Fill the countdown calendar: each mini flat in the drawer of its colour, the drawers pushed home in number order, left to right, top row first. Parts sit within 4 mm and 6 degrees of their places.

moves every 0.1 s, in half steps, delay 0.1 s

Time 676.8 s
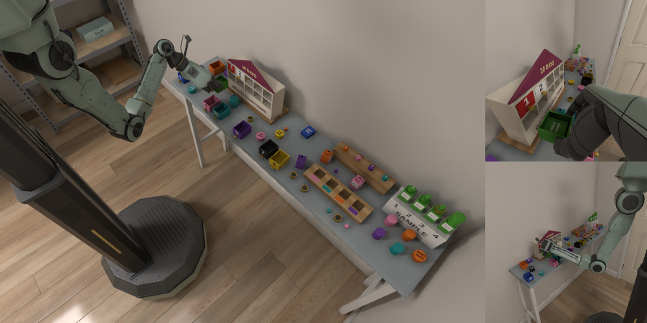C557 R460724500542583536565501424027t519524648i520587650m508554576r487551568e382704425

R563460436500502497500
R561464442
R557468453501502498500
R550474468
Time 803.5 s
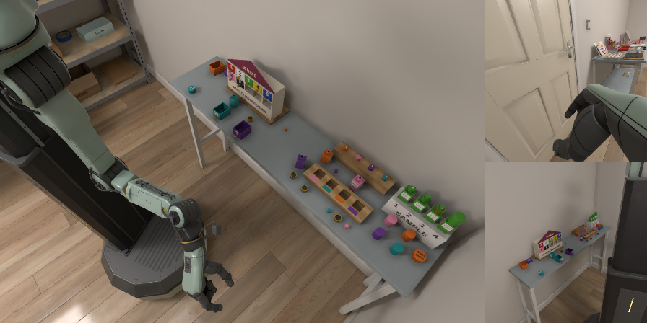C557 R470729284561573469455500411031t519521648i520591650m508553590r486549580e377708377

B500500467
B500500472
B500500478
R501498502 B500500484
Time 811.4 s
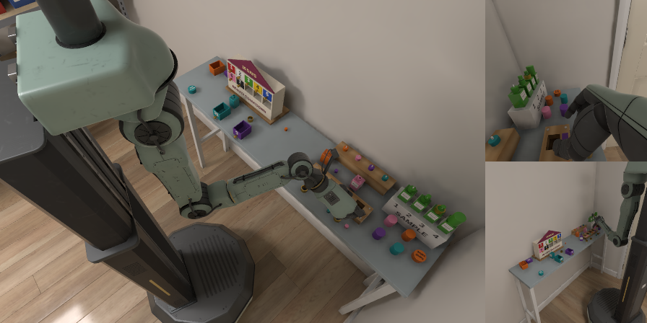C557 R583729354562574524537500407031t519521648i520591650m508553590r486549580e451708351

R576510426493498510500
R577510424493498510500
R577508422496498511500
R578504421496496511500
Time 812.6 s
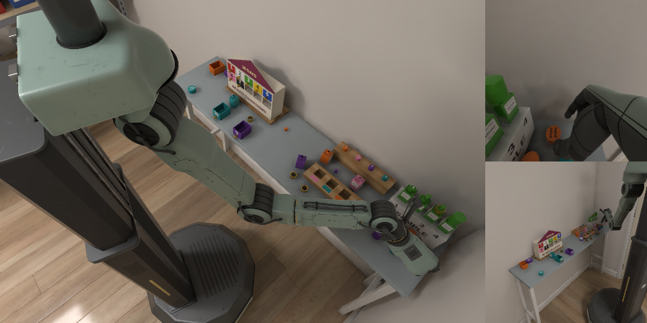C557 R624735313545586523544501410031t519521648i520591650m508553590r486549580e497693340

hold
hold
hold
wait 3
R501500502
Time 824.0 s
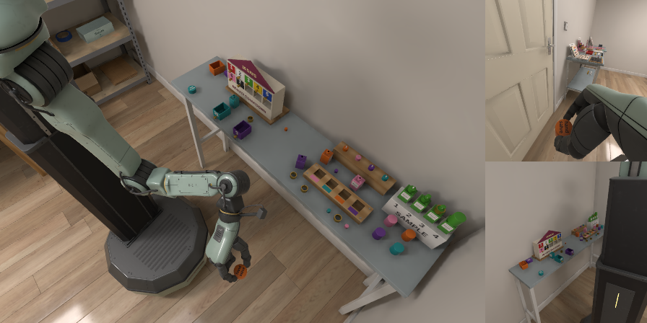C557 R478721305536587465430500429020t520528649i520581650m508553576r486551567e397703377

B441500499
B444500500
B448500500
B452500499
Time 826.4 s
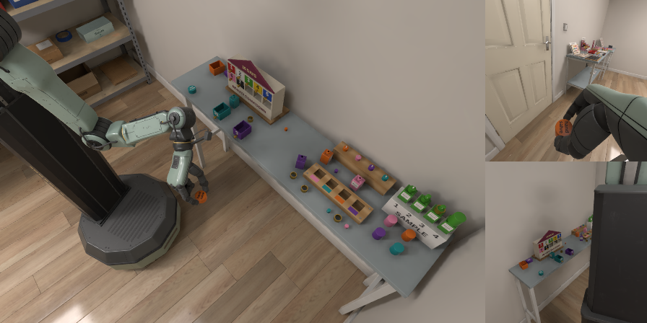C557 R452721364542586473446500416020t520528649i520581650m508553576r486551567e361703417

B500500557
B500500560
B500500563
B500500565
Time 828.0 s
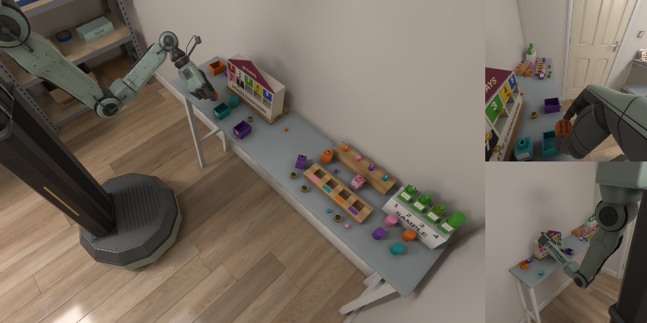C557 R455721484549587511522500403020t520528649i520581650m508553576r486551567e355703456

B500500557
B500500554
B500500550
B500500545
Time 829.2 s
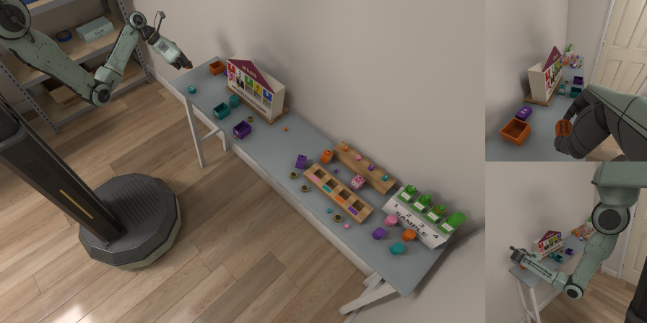C557 R424721534541587528557500418020t520528649i520581650m508553576r486551567e342703470

hold
hold
hold
E496500
E479500
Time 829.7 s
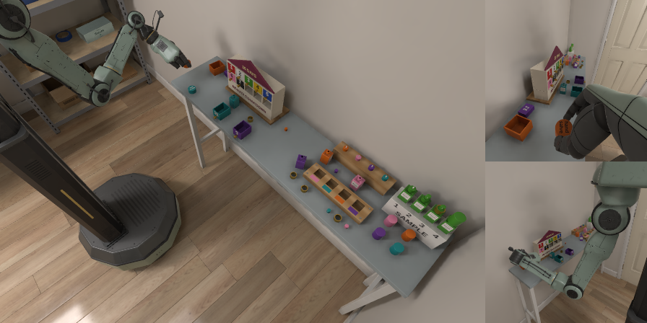C557 R423721535541587529558500419020t520528649i520581650m508553576r486551567e341703470

E450498
E417497
E387495
E366495
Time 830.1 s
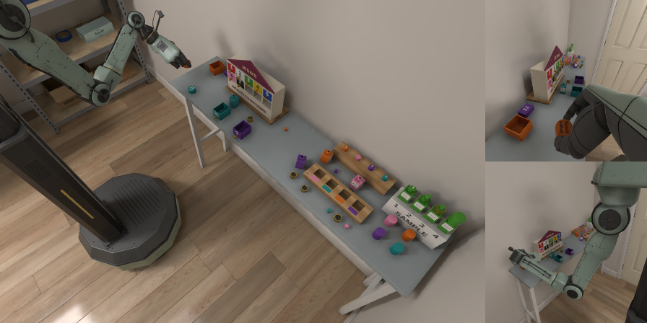C557 R423721535541587529558500419020t520528649i520581650m508553576r486551567e341703470

E356494
E360494
E377495
E404496
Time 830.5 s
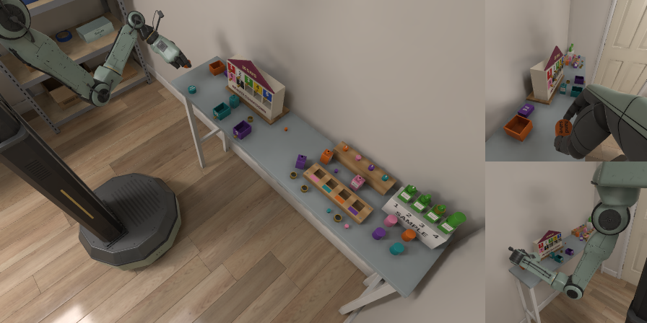C557 R423721535541587529558500419020t520528649i520581650m508553576r486551567e341703470

E440498
hold
hold
hold
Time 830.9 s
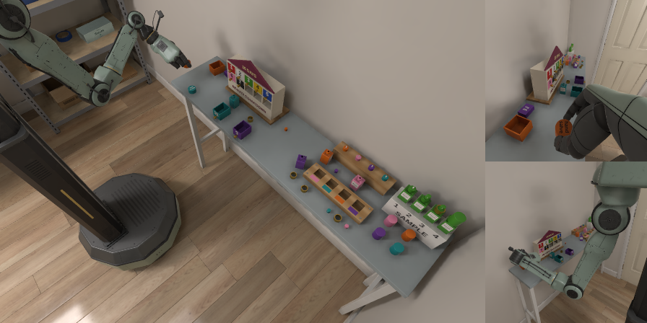C557 R423721535541587529558500419020t520528649i520581650m508553576r486551567e341703470

hold
hold
hold
R509502506
R521506513
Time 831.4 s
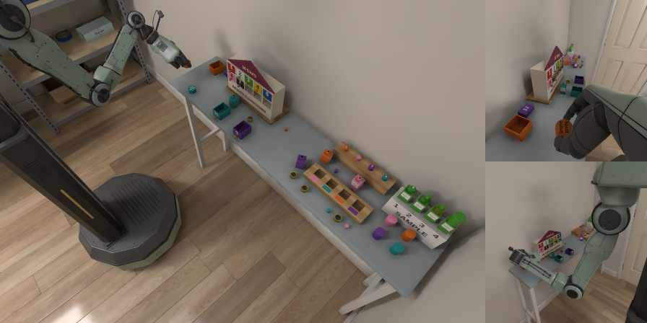C557 R423721535541587529558500419020t520528649i520581650m508553576r486551567e341703470

R542512525500502500500
R559516536500504500500
R574522547
R582524552500502500500
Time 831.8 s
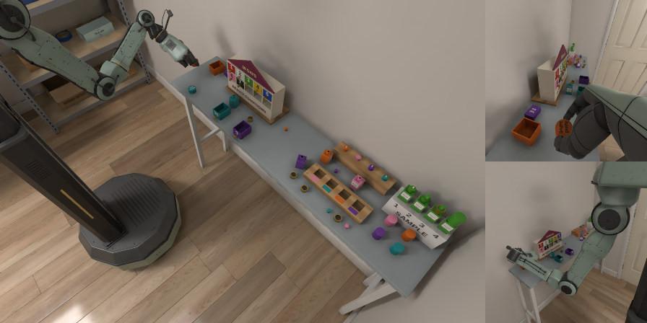C557 R434724541541587528557500417020t520528649i520581650m508553576r486551567e346700476

R582518554500502500500
R577512550500502500500
R562514540502502501500
R543518528
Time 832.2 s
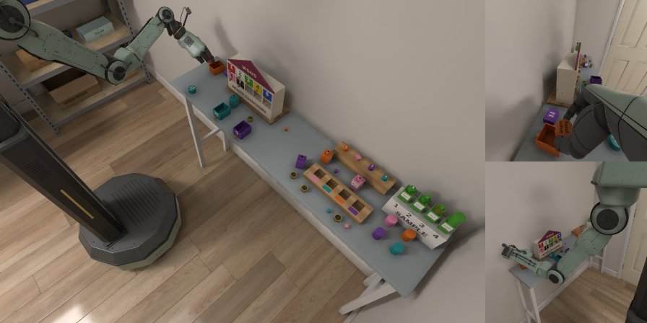C557 R452729553541587527555500416020t520528649i520581650m508553576r486551567e360689491

R524520516
R508516507501500498500
R499510502
R498504499
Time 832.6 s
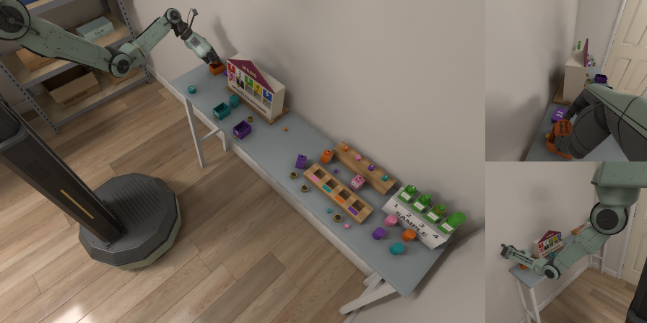C557 R455732556542587527555500416020t520528649i520581650m508553576r486551567e362687493

hold
hold
hold
R500506500
R501514498
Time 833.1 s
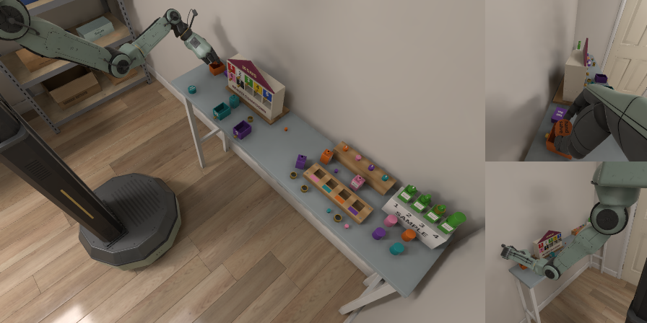C557 R455732556542587527555500416020t520528649i520581650m508553576r486551567e362687493

R503522499
R501524498
R501518498
R501512498
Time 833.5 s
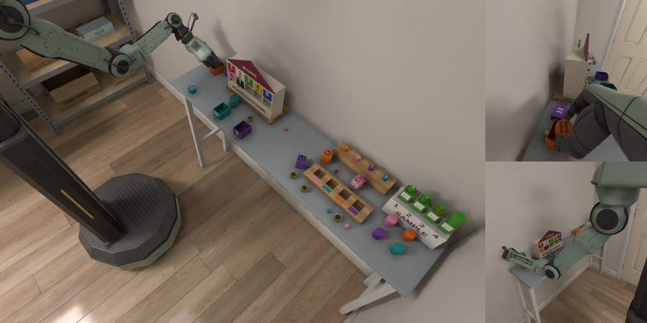C557 R456737555542587527555500416020t520528649i520581650m508553576r486551567e362687493

hold
hold
hold
R500502500t501506499i501495499
Rt499500500i500499500
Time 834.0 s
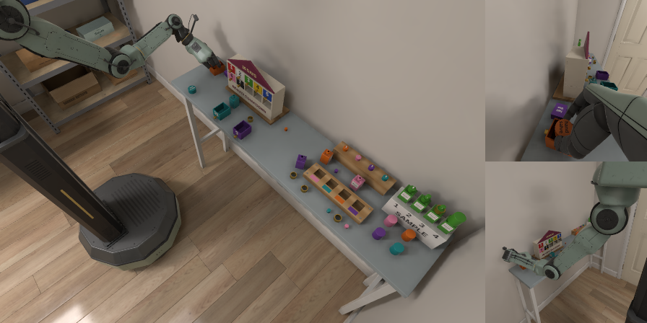C557 R456738555542587527555500416020t520528649i520581650m508553576r486551567e362687493

Rt500499500i500501500
hold
Rt500499500i500501500
Rt500499500i500501500
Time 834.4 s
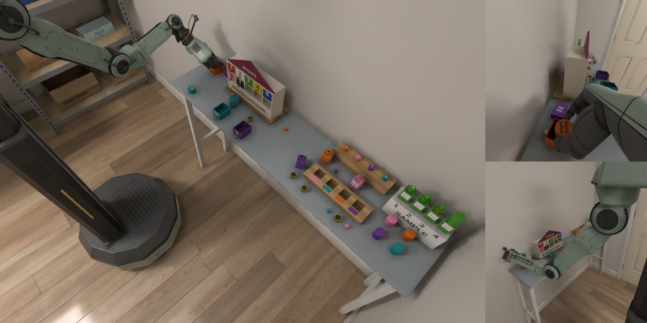C557 R456738555542587527555500416022t520526649i520583650m508553576r486551567e362687493

R500492500t500495500i500505500m500500501r500500501
R498484499t500490500i500509500m500499506r500498506
R493486497495500507500t500489500i500511500m500500507r500497508
R487492495493500512500t500494500m500500507r500498508
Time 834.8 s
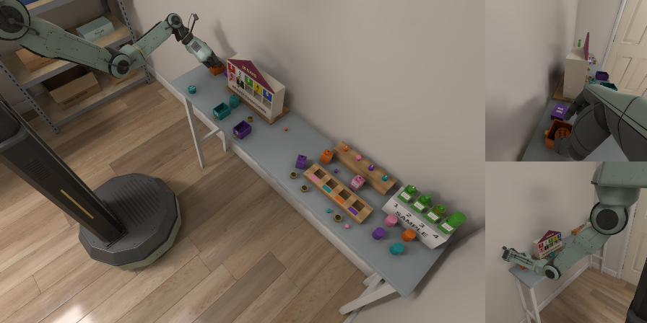C557 R456737555542587527555500416029t520522649i520588650m508553578r486550569e362687493

R487494495492500514500t500499500m499500507r500500506
R490496494491500512500r500500504
R493500497494500509500m500500504
R494502498498500506500m500500502
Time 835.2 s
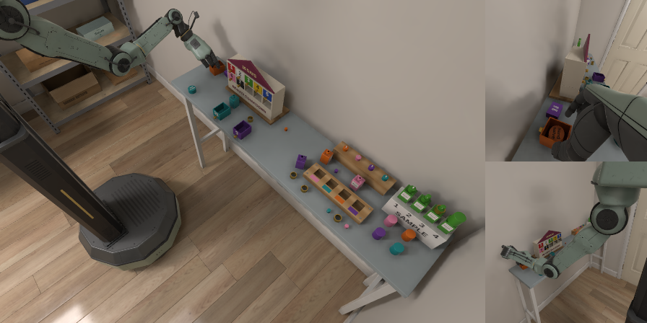C557 R453736554534592522555500416038t520516649i520595650m508552588r486548578e363686494

Rr500500501
R500500500
hold
hold
hold
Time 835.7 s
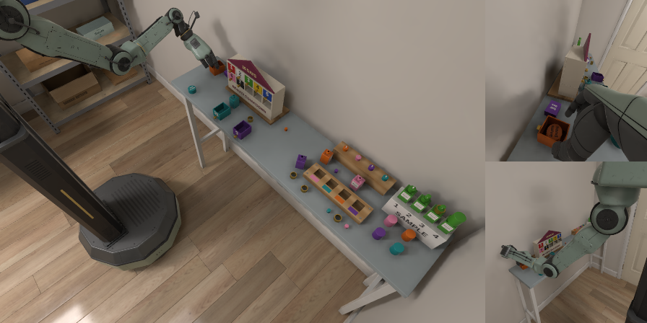C557 R452736553532593521555500416038t520517649i520595650m508552589r486548580e364685495

R507508505
R515516510
R515526510
R512532509
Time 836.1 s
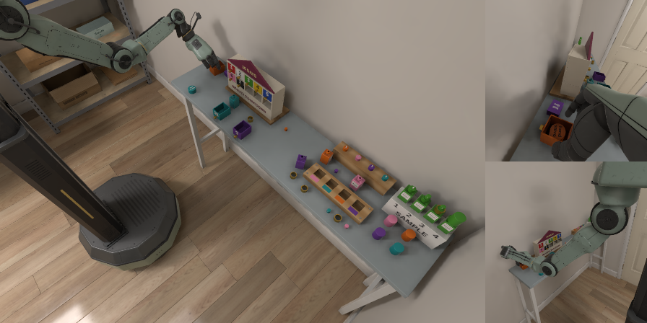C557 R454738555532593521555500416038t520517649i520595650m508552589r486548580e365684496

R507528505
R502516501500500500500
R500506500
hold
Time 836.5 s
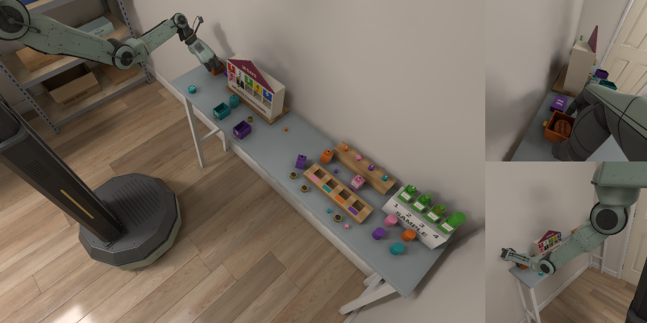C557 R455744556532593521555500416038t520517649i520595650m508552589r486548580e367681498

hold
Rt500502500i500498500
Rt500505500i500495500
hold
Rt500504500i500495500
Rt500504500i500495500
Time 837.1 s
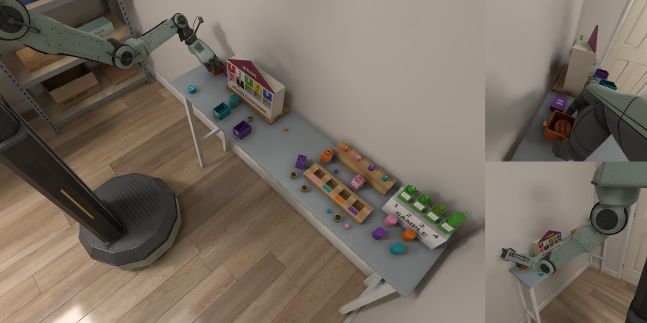C557 R455744556531593521555500416032t520520649i520591650m508552589r486548580e367681498

Rt500504500i500495500
Rt500499500i500499500
Rt500505499i500494499m500500499r500500499
Rt501511498i501488498m500500496r500500496
Rt501516497i502485497
Rm500500496r500500496
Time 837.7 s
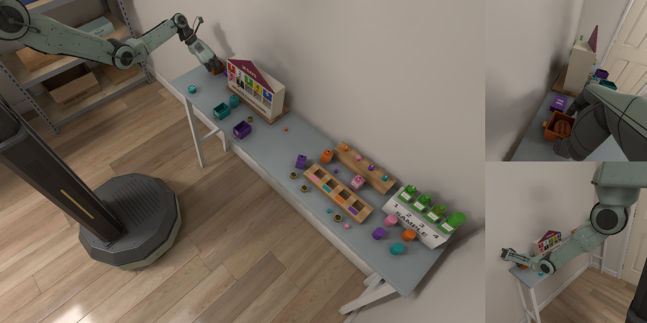C557 R455744556531593521555500416028t520523649i520588650m508552588r486548578e367681498

R500496500t501516498i502484497m500500496r500500497
R500492500m500500496r500500497
R500486500m500500496r500501497
R499478497500498500500t501516497m500500496r500501497
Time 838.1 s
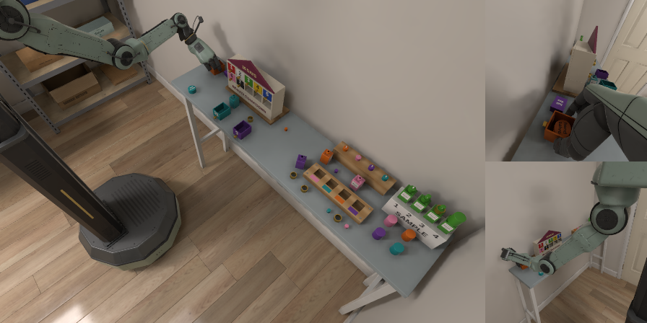C557 R455743556531593521555500416027t520524649i520587650m508553582r486548574e367681498

R499472491500488500500
R497472481500478500500m500500497r500501497
R494480472500470500500
R493490469500464500500t501515497m500501498r500501498
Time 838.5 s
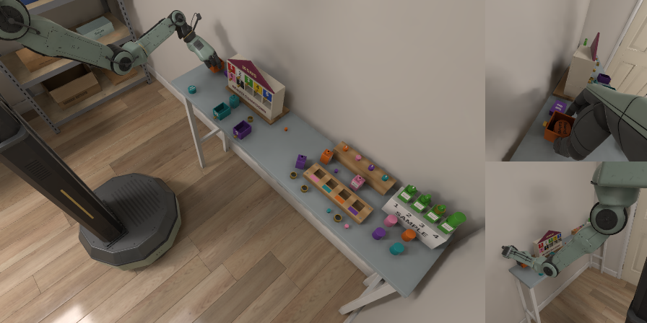C557 R455738554529593523562500421027t520524649i520587650m508553578r486549570e364686493

R495496470500462500500
R495500470501462498500m500501499r500502499
R495502470501464498500
R494502472500464500500
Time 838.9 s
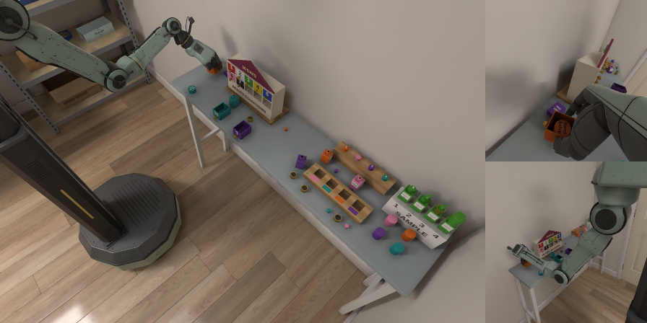C557 R453736548522593530581500442027t520524649i520587650m508554576r486551568e358696480

R494500472500462500500
R497500469502462501500
R497500469502462501500
R497500471500462500500
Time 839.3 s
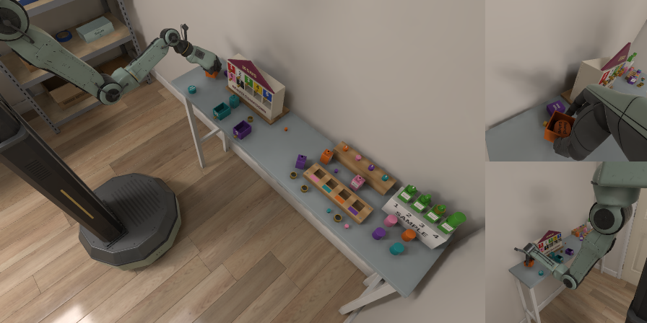C557 R452736541512593535594500467027t520524649i520587650m508554576r486552568e354701469

R494500472500464500500
R493500474500464500500
R495500474500462500500
R496498473500462500500
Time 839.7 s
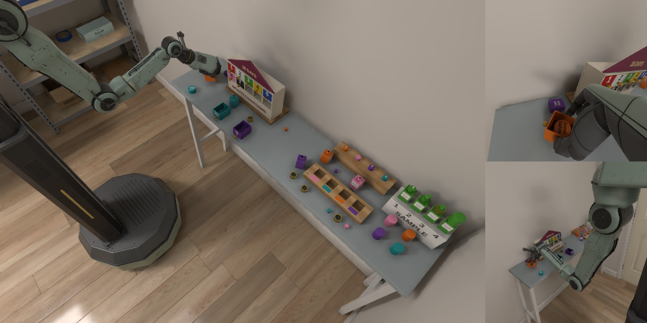C557 R450736535502593537600500495027t520524649i520587650m508554576r486552568e351703461

R496498473500462500500
R497498475500462500500
R496498477500462500500
R496498477500462500500
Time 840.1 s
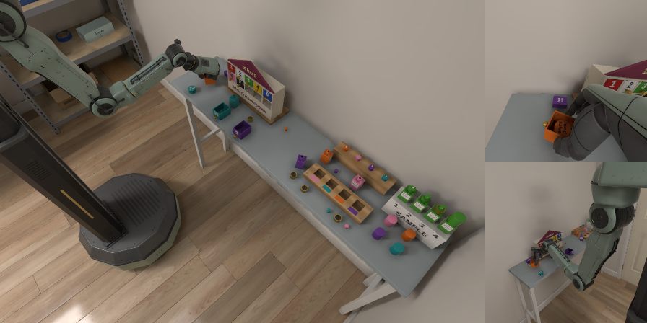C557 R449736529491593536597500524027t520524649i520587650m508554576r486552568e352704457

R496498477500464500500
R496498477502464501500
R496498477499462502500
R496496477499462502500
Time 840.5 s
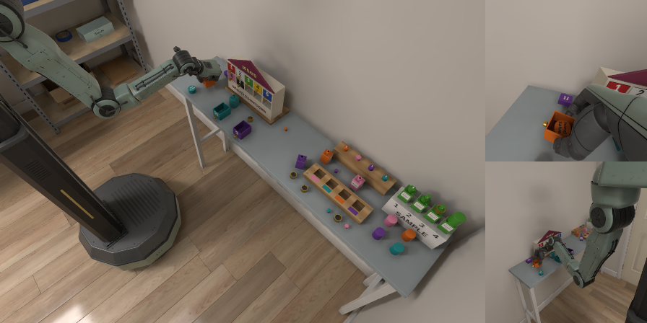C557 R447736524482593532587500550027t520524649i520587650m508554576r486552568e356703455

R497496480500462500500
R497496480500462500500
R499494480500462500500
R499496480499462502500
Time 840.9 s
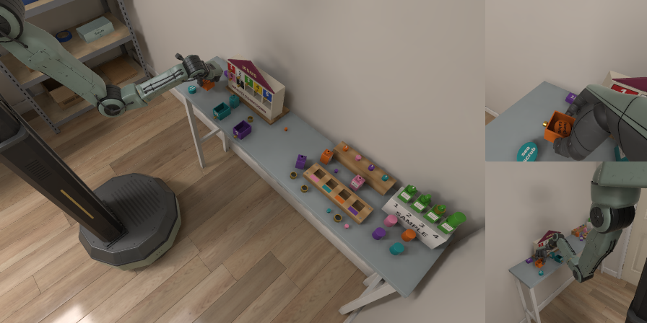C557 R446735519473593525569500573027t520524649i520587650m508554576r486552568e364700454

R501496481499464502500
R503494482500464500500
R503494482500462500500
R503496482499462502500
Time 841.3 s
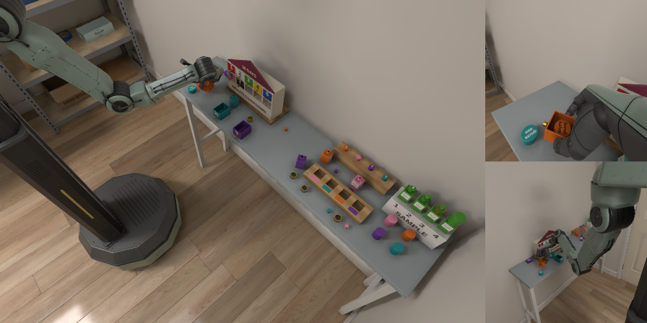C557 R446734515467593517545500589027t520524649i520587650m508554576r486552568e373696454

R502498484499464502500
R503502486499468502500
R503508488500474500500
R502512490500480500500
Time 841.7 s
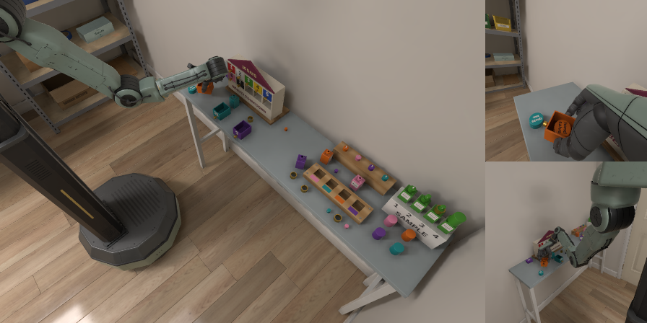C557 R446734511463593507520500598027t520524649i520587650m508554576r486552568e383690456

R500514494500486500500
R501514496500492500500
hold
R500502500
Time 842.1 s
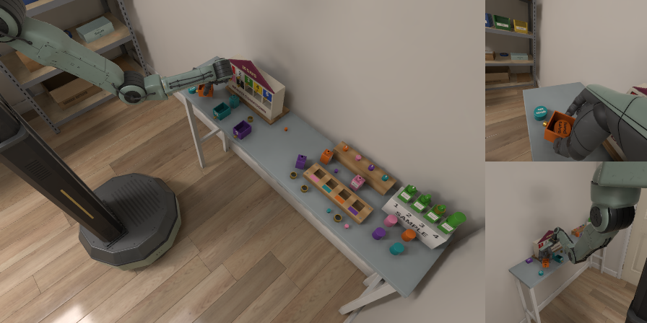C557 R447737509462593503508500600027t520524649i520587650m508554576r486552568e387687457

R500500500
hold
hold
R500508500
R500516500499500502500
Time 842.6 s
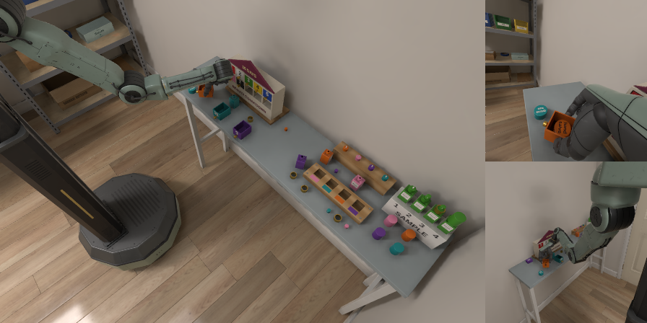C557 R447737509462593503508500600027t520524649i520587650m508554576r486552568e387687457

R500522500
R502522501499500502500
R502518501
R502510501
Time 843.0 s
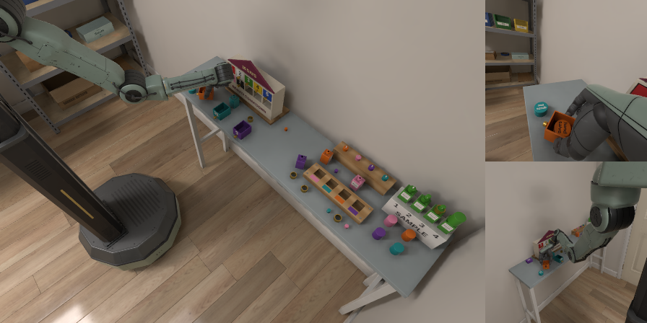C557 R447742509461592502508501600027t520524649i520587650m508554576r486552568e388686457

R500504500500500500500
hold
R500500500
hold
Rt501512498i501488498
R500500500t500504499i500496499
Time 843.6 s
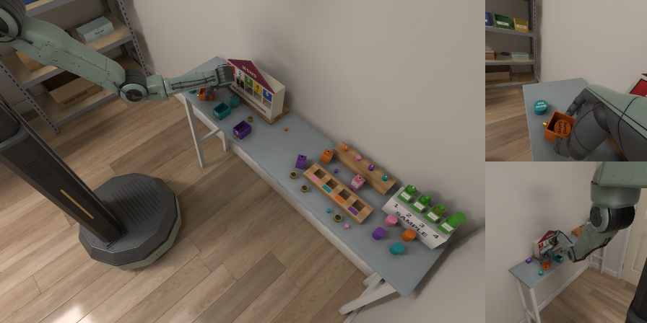C557 R447743509461592502508501600027t520524649i520587650m508554576r486552568e389686457

R500502500t500499500i500501500
hold
Rt500499500
Ri500501500
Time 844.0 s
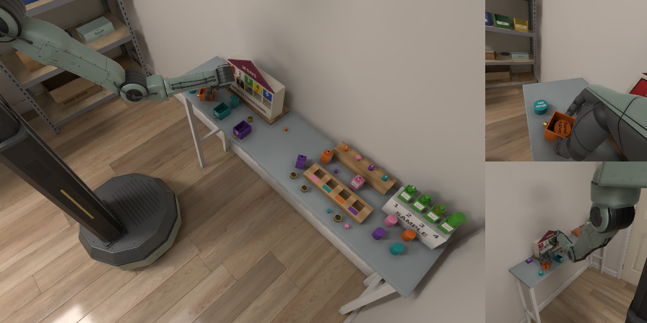C557 R447744509461592502508501600030t519522649i520589650m508554576r486552568e389686457

R500498500t500497500i500503500
R500490500t500494500i500507500m500499504r500498503
R498478499m500499508r500499506
R496470499500500496500t500497500m500498509r500499506
R496468500499500487500i500501500m500500507r500499507
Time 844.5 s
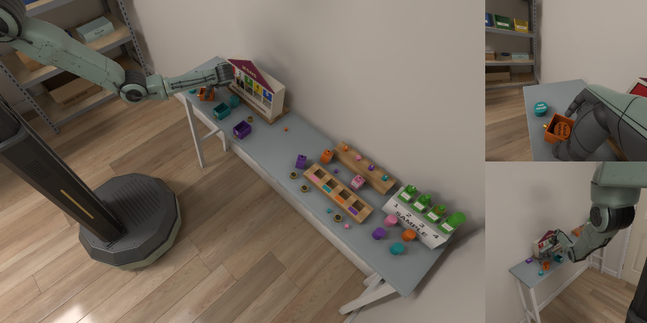C557 R447740509461592502508501600038t519516649i520595650m508553582r486551572e388686457

R493480501499500480500m500500505r500498505
R491494501499500476500m500501504r500498505
R491500501498498473500
R491502501498500473500
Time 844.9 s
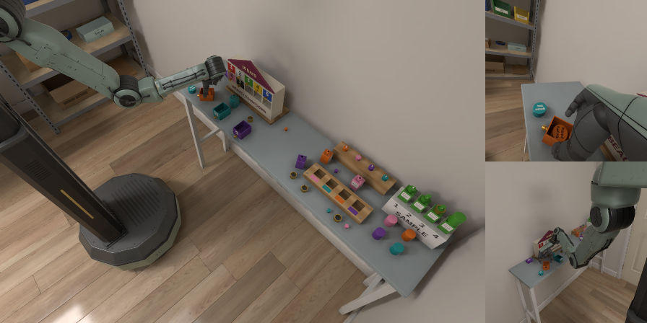C557 R446737509477597502508500600039t519516649i520596650m508553589r487548579e381691456

R491500501498500473500
R489500500498500473500
R489498500499500476500
R490498503499500476500
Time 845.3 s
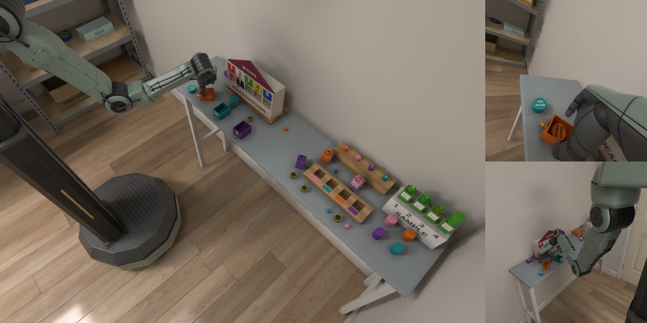C557 R445737509497600500508500600039t519516649i520596650m508553589r487548580e370697455

R490500503497500475500
R491500501497500475500
R491500501499500476500
R489500500498500478500
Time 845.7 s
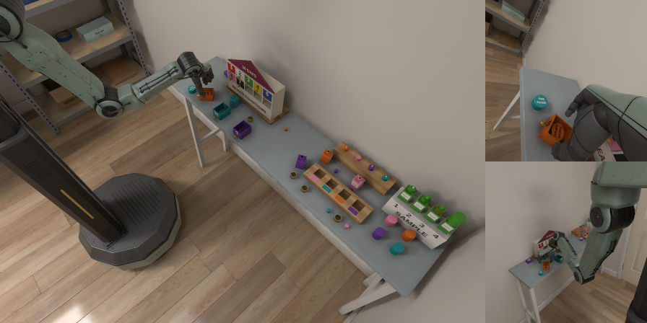C557 R444737509518598499508500600039t519516649i520596650m508553589r487548580e358703453

R489500500498500478500
R491500501500500478500
R491500501497500480500
R491498501497500480500
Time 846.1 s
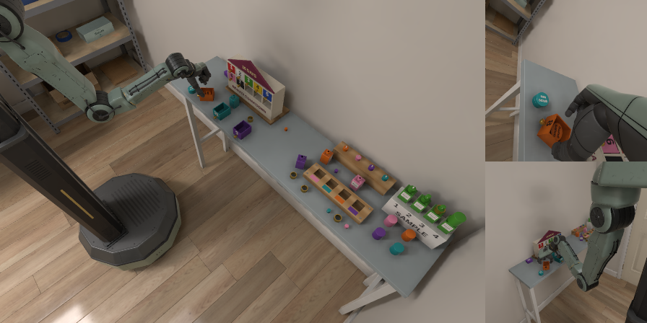C557 R443736509532595498508500600039t519516649i520596650m508553589r487548580e351705451

R491498501499500480500
R491500501499500482500
R491500501499500482500
R493500501499500482500
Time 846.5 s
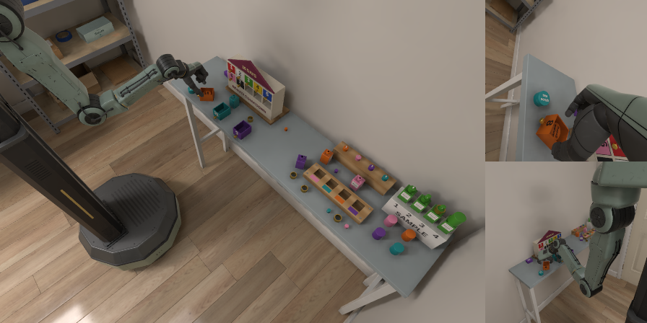C557 R441736509547588496509500600039t519516649i520596650m508553589r487548580e341707448

R494502500498500488500
R496502500499500493500
hold
R500502500
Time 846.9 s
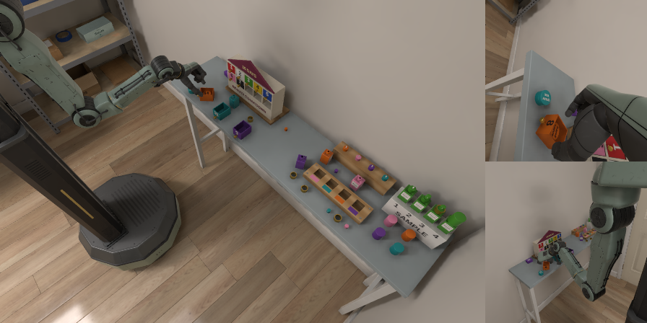C557 R441736509552585495509500600039t519516649i520596650m508553589r487548580e337707447

hold
hold
hold
R496510500
R493520501
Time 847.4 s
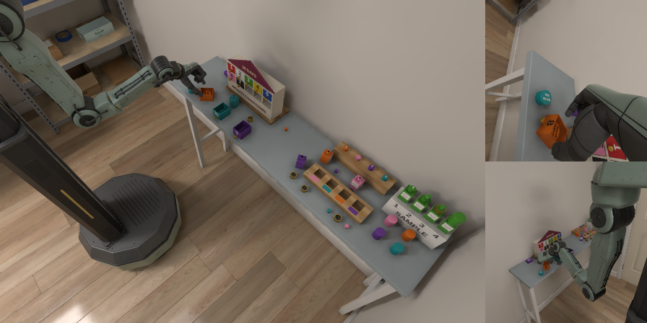C557 R441736509553585495509500600039t519516649i520596650m508553589r487548580e337708447

R493528501501498498500
R495530502
R496526500500500500500
R498516499
